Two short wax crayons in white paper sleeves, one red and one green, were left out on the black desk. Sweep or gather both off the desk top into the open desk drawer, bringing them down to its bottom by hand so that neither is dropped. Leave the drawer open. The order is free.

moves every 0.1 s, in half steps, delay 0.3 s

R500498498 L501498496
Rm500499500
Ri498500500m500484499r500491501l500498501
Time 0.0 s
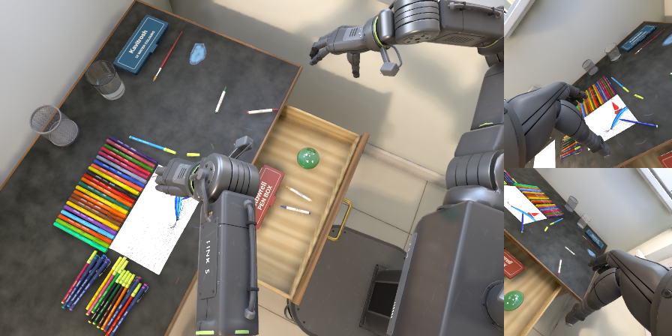C573 R548662358500600500407500536081t513490603i518589604m503590605r489590602l476588586e639647360 L474659291500600500594500465081t513510603i518411604m503410605r489410602l476412586e505606207

Ri496500500m500463488r500464495l502480506
R503498497i496500500m501453468r502446473l505455497
Ri497500500m502465463r502457456l506449473
Rl503468461
Rm501496489l502490471
Rm500499494l500500486
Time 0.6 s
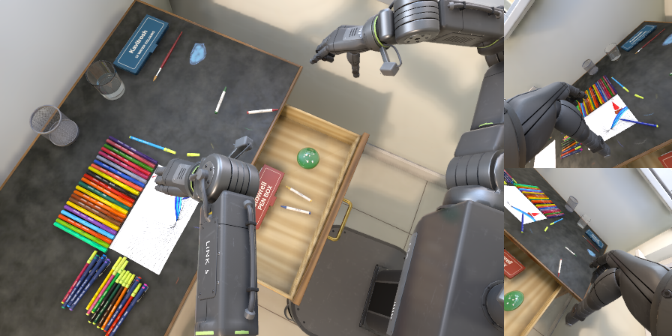C573 R548662358500600500407500536062t513490603i514589604m504540577r491536577l481542582e639647360 L474659291500600500594500465081t513510603i518411604m503410605r489410602l476412586e505606207

Rr500500496 L502500498
Rm500500497r500501497l500501497
R500500500r500501497l500500499
R499504504500502502500
R496508507498504502500e496512499
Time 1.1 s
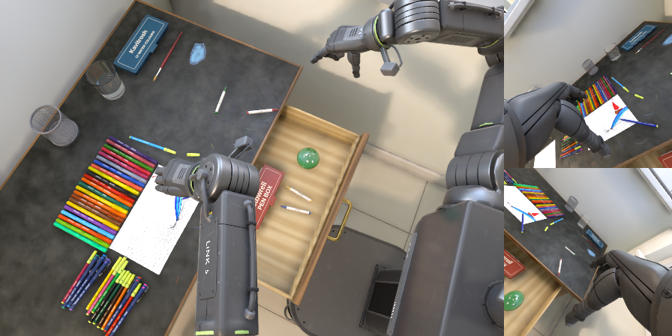C573 R548662358500600500407500536061t513489603i513589604m505536563r491533557l482533551e639647360 L474659291500600500594500465081t513510603i518411604m503410605r489410602l476412586e505606207

R494512511495504503500e496518501
R491516514493504503500e489522502
R488522518493504503500e489522502
R484526519493504505500e489526502
R480530516493504505500e483530502
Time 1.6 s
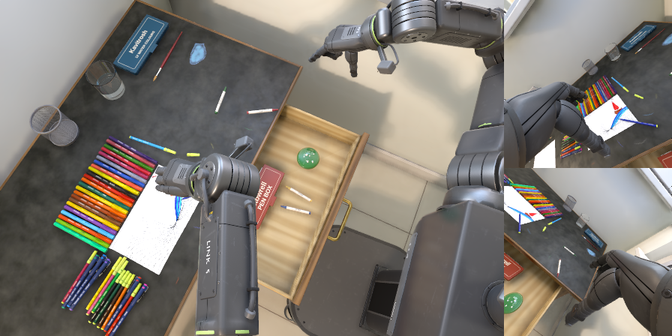C573 R547664360499600497407500538061t513489603i513589604m505536563r491534556l482532550e639650360 L474659291500600500594500465081t513510603i518411604m503410605r489410602l476412586e505606207

R474532515493504505500e481532504
R469534512493502505500e474534505
R463536508493500503500e466530507
R459536501493498503500e461526508
R453536498e461526508
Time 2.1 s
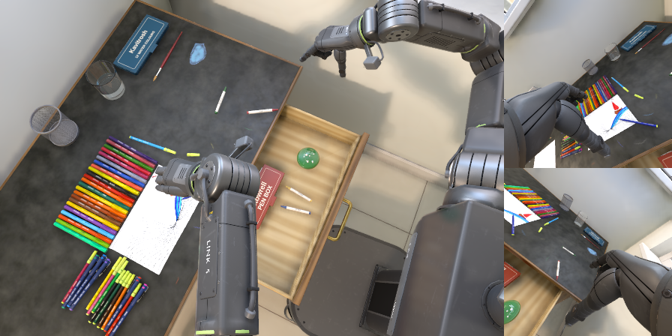C573 R542671365496600491408500540061t513489603i513589604m505536563r491534556l482532550e635656361 L475659291500600500594500465081t513510603i518411604m503410605r489410602l476412586e505606207

R452534494498496502500e459522507
R451530491500494502500e453514508
R451524489502492500500e455512509
R456520488502492498500e459510507
R459516489504494499500e459502507
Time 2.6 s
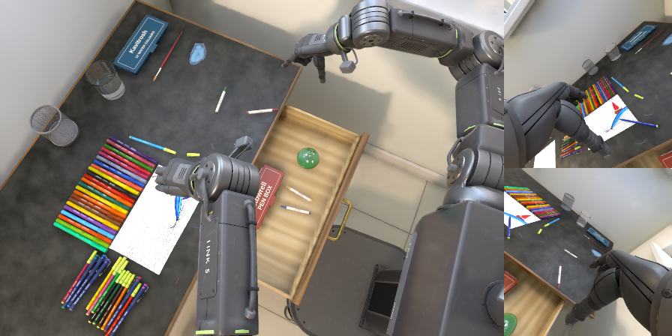C573 R531679365495599488408500538061t513489603i513589604m505536563r491534556l482532550e626661363 L474659291500600500594500465081t513510603i518411604m503410605r489410602l476412586e505606207

R465514490504494499500e464498506
R471510492506496499500e474500505
R479506493504496501500e477498503
R485502495504498501500e485496503
R493500496502498500500
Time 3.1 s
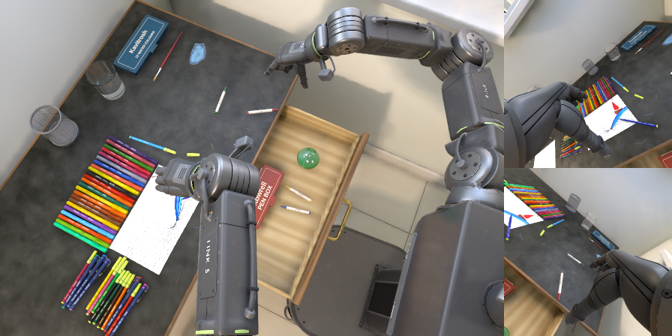C573 R522683363497599490406501533061t513489603i513589604m505536563r491534556l482532550e618662364 L474659291500600500594500465081t513510603i518411604m503410605r489410602l476412586e505606207

hold
hold
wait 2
R503498497
R503496495
hold
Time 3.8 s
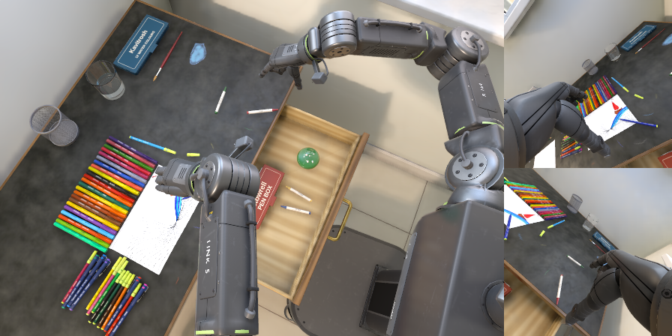C573 R520684363497600491405500532061t513489603i513589604m505536563r491534556l482532550e616661365 L474659291500600500594500465081t513510603i518411604m503410605r489410602l476412586e505606207

hold
hold
R471514504t500502500i500499500e466518499
R437530509498500502500t500507501i500494501e433532496
R403548513496498501500t500510499i500489496e406546489
R388556514496498501500t500512494i500485489e394550481
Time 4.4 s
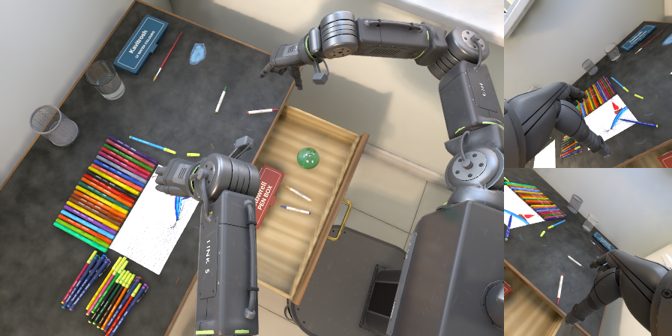C573 R520684363497600491405500532060t513490603i513588604m505536563r491534556l482532550e615662365 L475659291500600500594500465081t513510603i518411604m503410605r489410602l476412586e505606207

R384564513495498503500t500513487i500487487e390552472
R388570514495498503500t500510488i500490491e391544466
R395580514495498503500t500510492i501490497
R403588513495500503500t500509497i501490499
R420592509497500503500t501511499i501495500
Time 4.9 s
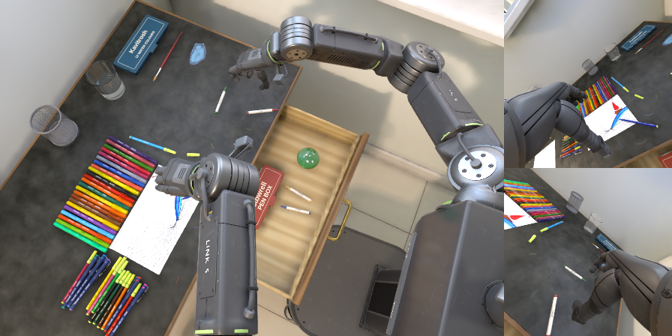C573 R496697367497599487405501531031t513508593i513568592m505536563r491534556l482532550e592672361 L474659291500600500594500465081t513510603i518411604m503410605r489410602l476412586e505606207

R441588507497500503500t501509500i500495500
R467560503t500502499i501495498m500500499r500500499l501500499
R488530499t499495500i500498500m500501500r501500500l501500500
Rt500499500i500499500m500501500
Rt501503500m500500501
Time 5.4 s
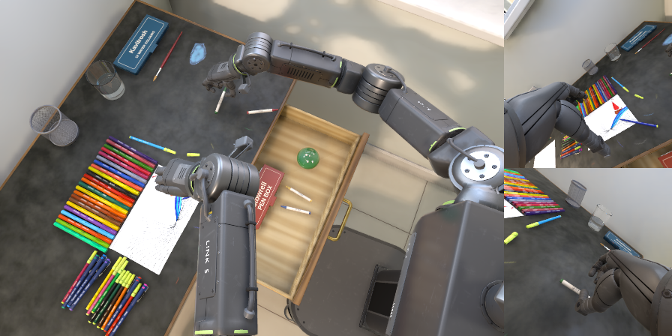C573 R479716370496598483404501530013t514521591i514557591m505536562r491534555l482532550e576678352 L474659291500600500594500465081t513510603i518411604m503410605r489410602l476412586e505606207

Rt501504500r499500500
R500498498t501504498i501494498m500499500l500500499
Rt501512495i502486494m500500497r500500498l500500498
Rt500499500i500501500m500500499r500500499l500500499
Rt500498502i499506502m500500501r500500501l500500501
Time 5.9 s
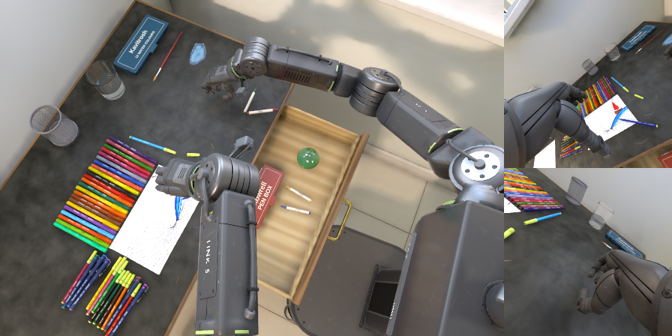C573 R479717370495598483405500530012t514522590i515555591m505536563r492534555l482532550e576679352 L474659291500600500594500465081t513510603i518411604m503410605r489410602l476412586e505606207

R519496498503504497500
R548498496506510491500r500500501
R575498496510518484500
R589498495513524480500
R592498494513526478500
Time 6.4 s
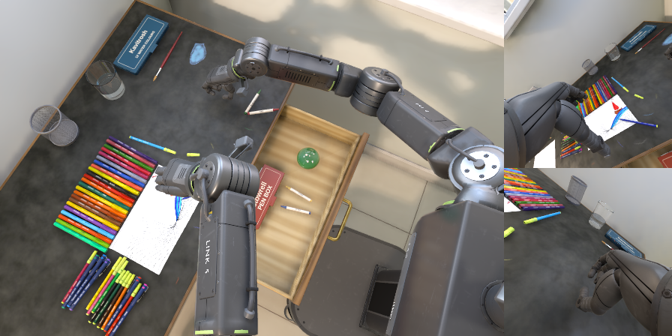C573 R482717370497599485405502532011t515523591i514556591m505536563r492534556l482532550e579679353 L474659291500600500594500465081t513510603i518411604m503410605r489410602l476412586e505606207

R590498493513524478500
R569498495510518484500
R540498496
hold
hold
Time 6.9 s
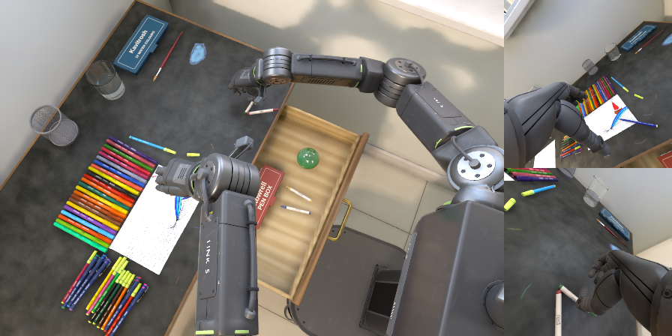C573 R501717369509599494413511549011t515523591i514557591m505536563r492534556l482533550e593677358 L475659291500600500594500465081t513510603i518411604m503410605r489410602l476412586e505606207

hold
R502502498
R505528503
R509554506t500503500i500498501
R507558506t500505500i500496501
R504544501i501495500
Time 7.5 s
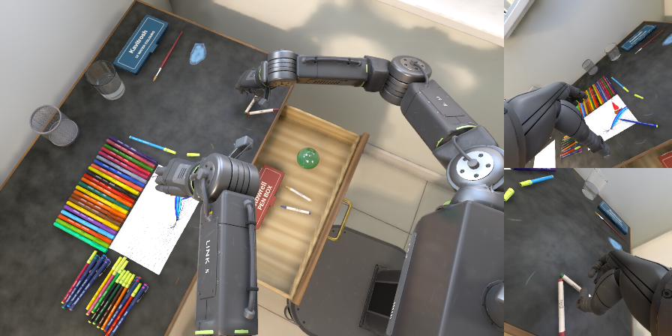C573 R503718369510599494414512550011t515523591i514557591m505536563r492534556l482533550e594678358 L474659291500600500594500465081t513510603i518411604m503410605r489410602l476412586e505606207

R502524498i501494500
Ri501495500 L501498496
Rt500501500i500496501
Rt500501500i500497502
Rt500503500i500497502
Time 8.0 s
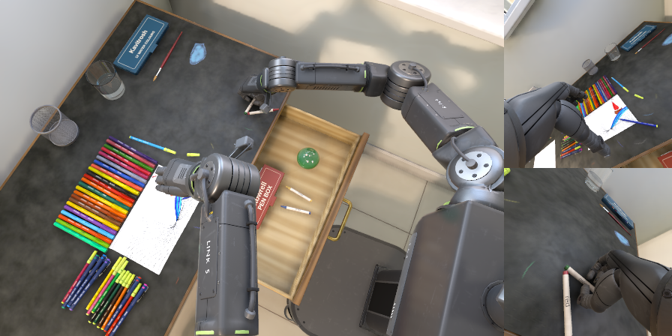C573 R504726370510599494414511550002t515528591i516550590m505536563r492534556l482533550e595680357 L475659291500600500594500465081t513510603i518411604m503410605r489410602l476412586e505606207

Rt500504500i500497502
Rt500500499i500501501
R505506497t500503498i500499500m500500498r500500498l500501498
R505498497m500500497l501500498
R503482497i500498500r500500497l501500498
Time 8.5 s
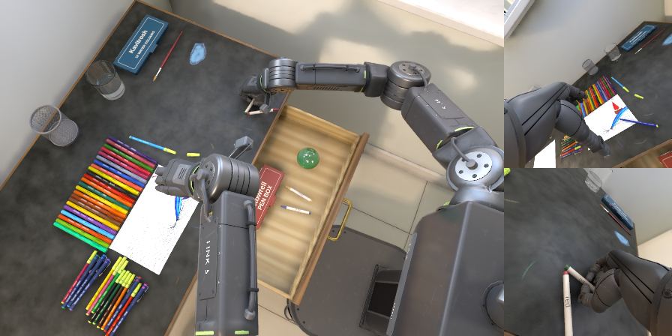C573 R503726370510599494414511550000t514529591i516546591m505536563r492534556l482533550e595680357 L474659291500600500594500465081t513510603i518411604m503410605r489410602l476412586e505606207

R502458498m500500497l501500498
R502438498i501497499m500500497r500500498l500500498
R502448498r500500498l500500498
R501470496t501503499m500500498
Rm500501498r500501498l500501499
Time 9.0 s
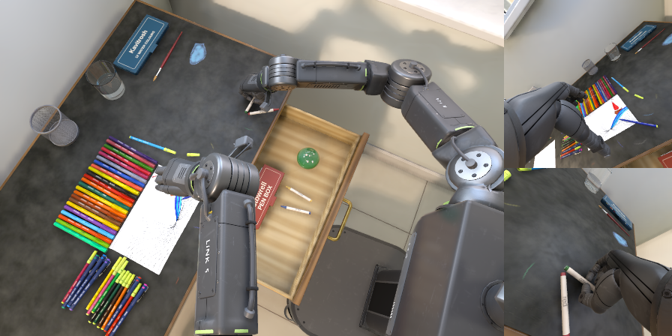C573 R504721370510599494414512550000t514530590i516547591m505536558r492534552l483533547e595678358 L474659291500600500594500465081t513510603i518411604m503410605r489410602l476412586e505606207

R500496498i500497498l500501499
hold
R507498495500498500500
R534494477502494502500e534486512
R565488457501488504500
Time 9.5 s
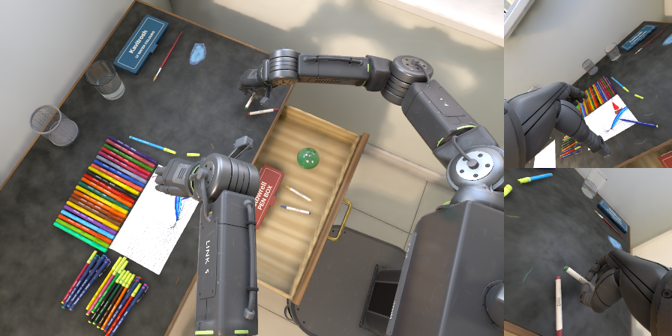C573 R504718370510599494414512550000t515530590i516546591m505537556r492534550l482534545e595677359 L474659291500600500594500465081t513510603i518411604m503410605r489410602l476412586e505606207

R593484441503480507500
R609482432502472509500
R614490427502468509500
R611504426502468509500
R589544440502470509500
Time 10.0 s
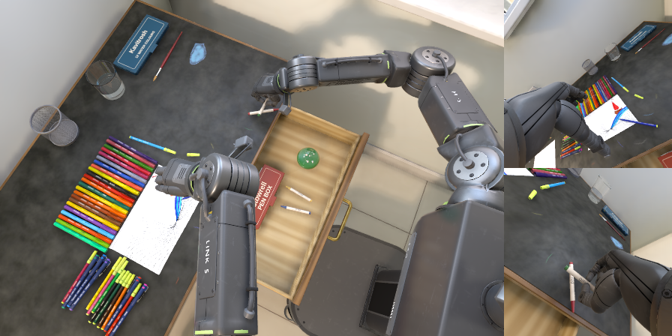C573 R518715362507600497409507541000t515530590i516546591m505537556r492534550l482534545e611670363 L475659291500600500594500465081t513510603i518411604m503410605r489410602l476412586e505606207

R563582457501474506500
R534614475499480504500
R515626487
R505630495500496502500
R503624497
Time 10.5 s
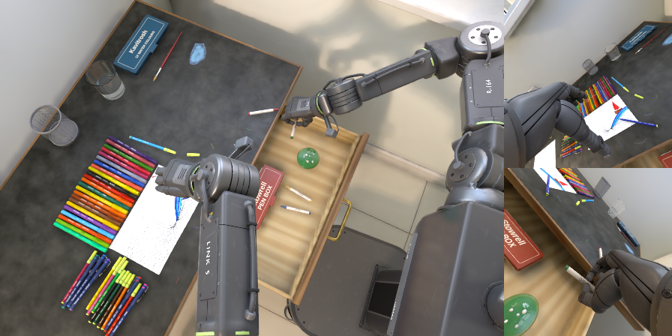C573 R535727350501600500402501521000t515530590i516546591m505537556r492534550l482534545e626657364 L474659291500600500594500465081t513510603i518411604m503410605r489410602l476412586e505606207

R503606497
R503584497
R502558498
R500534498t500502500
Rt500501500i500499500
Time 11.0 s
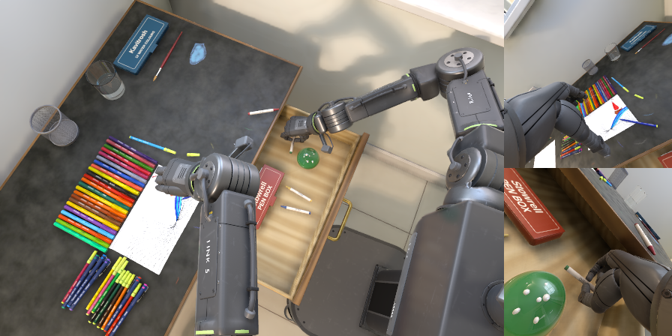C573 R535753350500600500402500519000t515530590i516546591m505537556r492534550l482534545e624675359 L474659291500600500594500465081t513510603i518411604m503410605r489410602l476412586e505606207

R500502498t500499500i500501500
Rt500498500i500502500
Rt500498500i499503500
Rt500497501i499503501
Rt500493502i499508501m500500501r500500501l500500501
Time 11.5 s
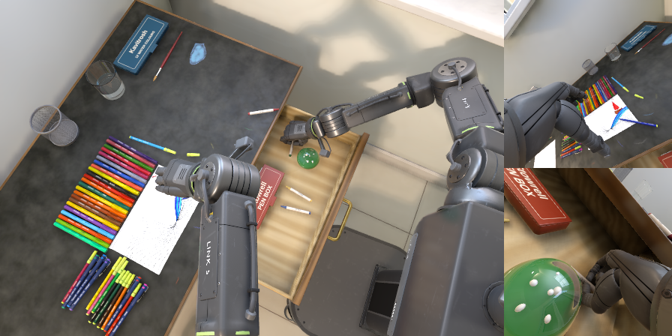C573 R535757350500600500402500519000t515529590i516547590m505537556r492534550l482534545e623678358 L474659291500600500594500465081t513510603i518411604m503410605r489410602l476412586e505606207

Rt500491502i499511502m500499503r500499502l500499502
Rt500490502i499511502m500499504r500499504l500499503
R502492498t500492502i499508502m500500505r500500504l500499503
R502466498t499494502i498506502
R500432498t499500500i499500500l501500502
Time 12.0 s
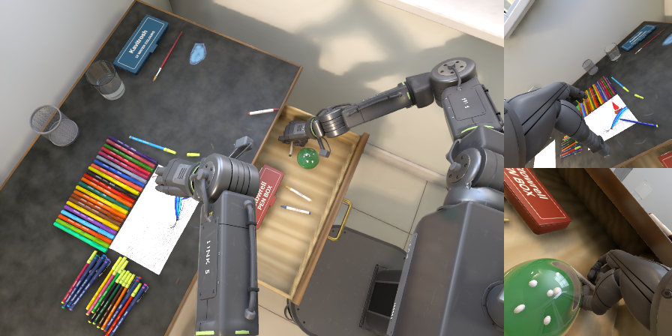C573 R535757350500600500402500519010t515523590i515555590m505536558r492534552l482533547e623678358 L474659291500600500594500465081t513510603i518411604m503410605r489410602l476412586e505606207

R500398498t500505498i501494498m500500499r500500499l501500500
R500378498t500506498m500500497r500500498l501500498
R502370498500502500500t500501500i500500501m500500501r500500501l500500501
R502374498498508502500t500502500i500499500m500500501r500500501l500501500
R502388498493522505500t500499501i499501501m500500503r500500502l500500502
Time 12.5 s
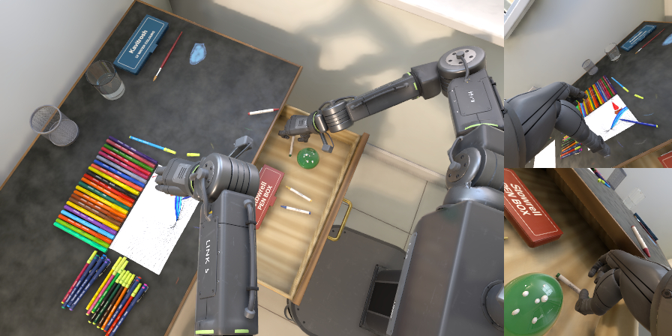C573 R535742350500600500402500519011t514522590i515555590m505537560r492534554l483533549e625667361 L474659291500600500594500465081t513510603i518411604m503410605r489410602l476412586e505606207

R502406498488534508500i500498500m500500501
R500422498488540510500t500499500i500501500
R494434501488542510500i500501500
R480450508488542510500
R468468515488542510500
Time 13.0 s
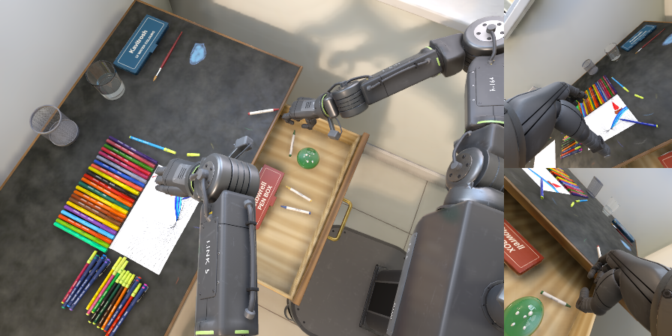C573 R535718350495600495407497536011t514522590i514555591m505537562r492534556l482533550e628650364 L474659291500600500594500465081t513510603i518411604m503410605r489410602l476412586e505606207

R457488519487544512500
R453502520487544512500e466574497
R450510522487544512500
R450512522488542510500
R448514521488542510500
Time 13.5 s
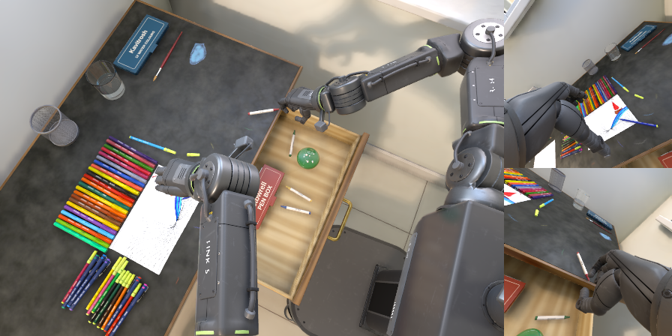C573 R527712353485598488424496565012t514522590i514556591m505537562r492534556l482533550e624658364 L474659291500600500594500465081t513510603i518411604m503410605r489410602l476412586e505606207

R444516522490542510500
R439518525490542510500
R439518525490538508500
R457512517494526507500
hold
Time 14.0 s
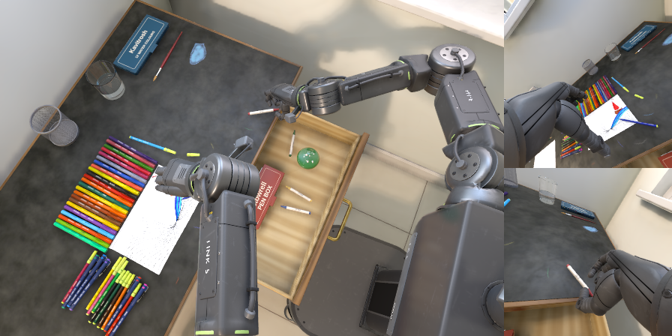C573 R515715359473595486450499587012t514522590i514556591m505537562r492534556l482533550e613674361 L474659291500600500594500465081t513510603i518411604m503410605r489410602l476412586e505606207

hold
hold
hold
R502528500
R504556501t500502500i500498500
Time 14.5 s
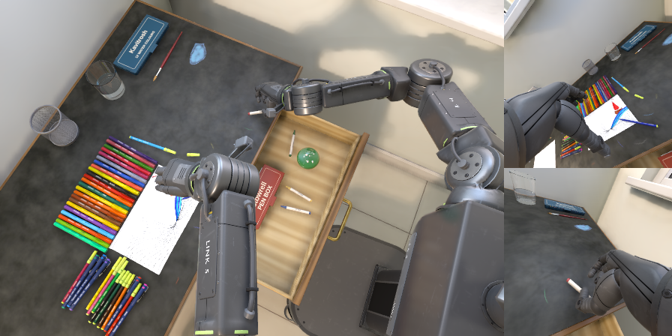C573 R509717361469594486460500592012t514522590i514556591m505537562r492534556l482533550e608680358 L475659291500600500594500465081t513510603i518411604m503410605r489410602l476412586e505606207

R504562499t500505500i500495500
R505546497
R503524497i501495500
Ri501495500
Rt500501501
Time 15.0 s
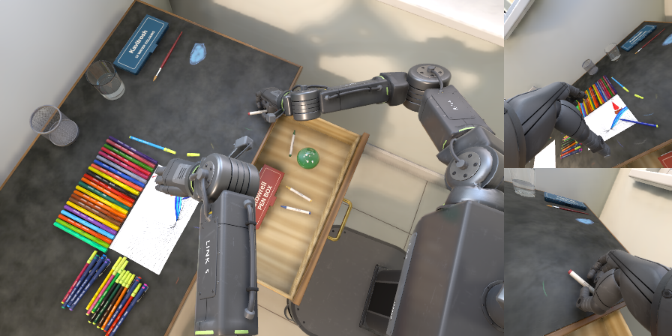C573 R510726362469594486460500592006t514526590i515553591m505537562r492534556l482533550e608683357 L474659291500600500594500465081t513510603i518411604m503410605r489410602l476412586e505606207

Rt500501501i500496501
Rt500502501i500496501
Rt500503501i500496501
Rt500501501
R500506498t500501500i500499499r500500499l500500499
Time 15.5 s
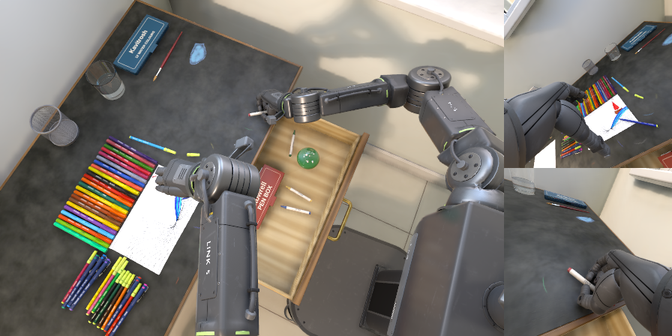C573 R510726362468594487460500592002t515528590i516547591m505537562r492534556l482533550e609683356 L475659291500600500594500465081t513510603i518411604m503410605r489410602l476412586e505606207

R500498498t500502499i500498498m500500497r500500497l500500498
R500484498t500503499i501497498
R500458498l501500498
R500436498i500498499m500500497r500500498l501500498
R503446497i500498500
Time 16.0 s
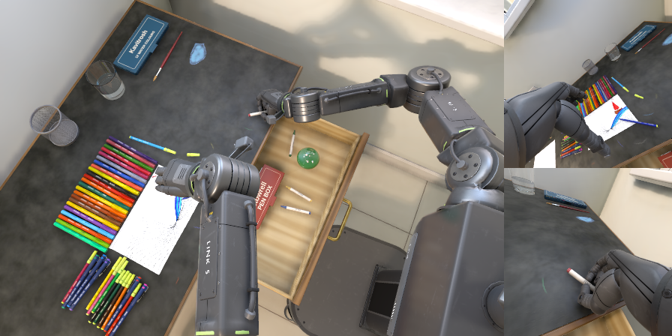C573 R510726362469594486460500592000t515529590i516546591m505537560r492534553l482533549e608683357 L474659291500600500594500465081t513510603i518411604m503410605r489410602l476412586e505606207

Rl500501499
Rr499501499
Ri500497499
hold
R502498492500498500500
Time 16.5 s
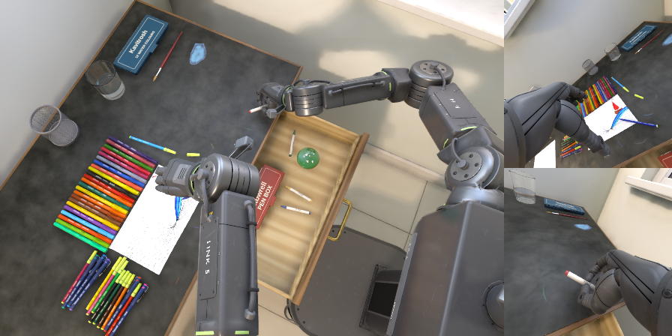C573 R510718361469594486460500592000t515529590i516545592m506537557r492534551l483533547e608680358 L474659291500600500594500465081t513510603i518411604m503410605r489410602l476412586e505606207

R506498462500492500500e500498502
R512498429500484500500
R516498399500476500500
R517498385500470500500
R517498377500464500500
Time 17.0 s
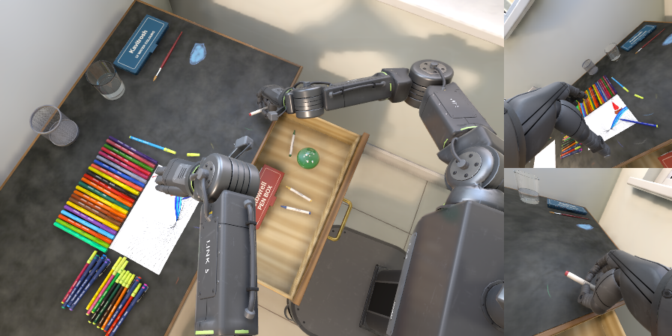C573 R510718356469594485456500590000t515529590i516545592m506537557r491535551l482534547e609680358 L474659291500600500594500465081t513510603i518411604m503410605r489410602l476412586e505606207

R517498375498460500500
R517498375498458500500
R517498377500456500500t501504499i501497498l500500499
R516498381500456500500i501496498r500500499e480520487
R516500383500456500500m500500499e477520485
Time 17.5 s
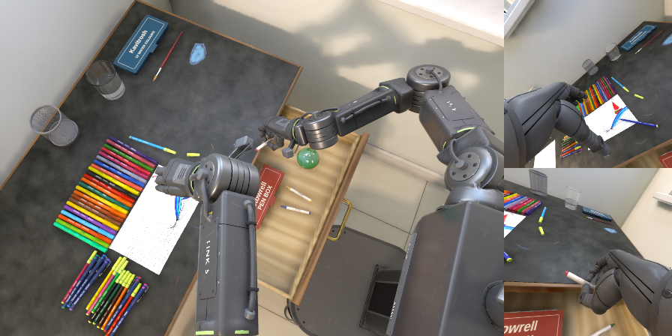C573 R514718329474594478434500575000t515529590i516545592m506537557r491535551l482534547e608684356 L474659291500600500594500465081t513510603i518411604m503410605r489410602l476412586e505606207

R515506385498456500500e475524482
R517514385498456500500e475530476
R517526387498456500500e473536472
R514538388500456500500e474538468
R513554394500458500500
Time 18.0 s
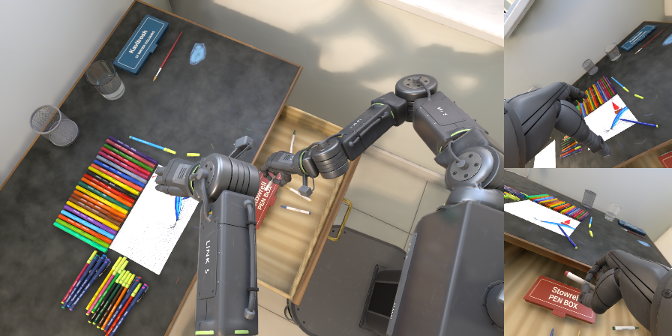C573 R517719303483594470413500549000t515529590i516545592m506537556r491535550l482534546e603690352 L474659291500600500594500465081t513510603i518411604m503410605r489410602l476412586e505606207

R513570403500458500500
R513586413498460500500
R511596424498464500500
R509604439500470500500
R507606450500476500500
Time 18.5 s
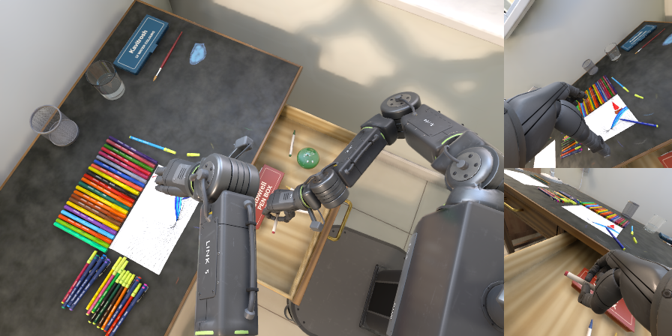C573 R520732280494594467402500518000t515529590i516545592m506537556r491534550l482534546e599699344 L474659291500600500594500465081t513510603i518411604m503410605r489410602l476412586e505606207

R506594462500484502500
R506574473e499520475
R505552485
R502532492t500503499i500497498
R500514498t500501500i500499500
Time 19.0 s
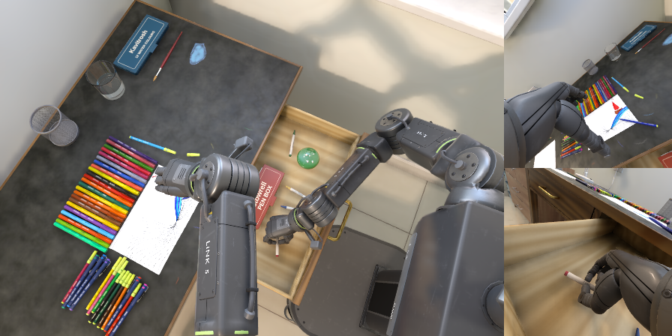C573 R522753269500594466400500501000t515529590i516545592m506537556r491534550l482534546e599705337 L474659291500600500594500465081t513510603i518411604m503410605r489410602l476412586e505606207

R500502500t500499500i500501500
Rt500498500i500502500
Rt500498500i500502500
Rt500497500i500503500
Rt499494501i499508500m500500501r500500501l500500501
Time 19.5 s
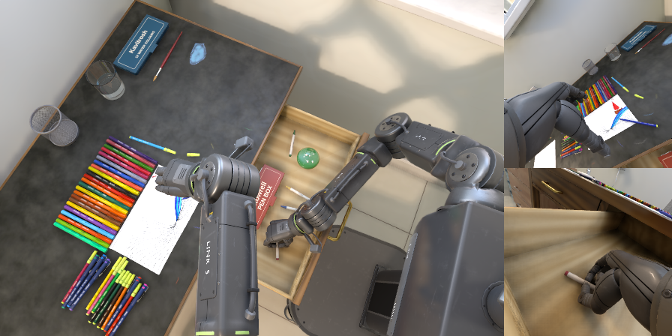C573 R522757268499594466400499501000t515528590i516546592m506537556r491534550l482534546e599706336 L474659291500600500594500465081t513510603i518411604m503410605r489410602l476412586e505606207

Rt499490501i498513500m500500503r500499502l500499502
R502498500t499490502i498512500m500500505r500499503l500499503
R502480500t499491501i498509500l501499503
R502454500t499490501i499508500m500500503r500500502
R500422500t498490500i499507500r500500502
